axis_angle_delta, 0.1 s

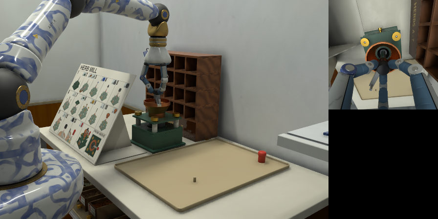R 589 205 1019, -1 -1 -100, 80 -60 0, 23, tips 0 -20 146, 17 10 146, -17 10 146. Base. Camera -52 -717 1219, 57 79 -23, 81 -59 1

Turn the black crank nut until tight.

position: 0.0 0.0 0.1; rotation: -0.01 -0.01 -1.00 30.8; gripper: 0.8; thumb: 0.0 1.6 -0.8; index: -2.0 -1.2 -1.2; middle: 2.1 -1.2 -1.3
base: 0.0 0.0 0.0
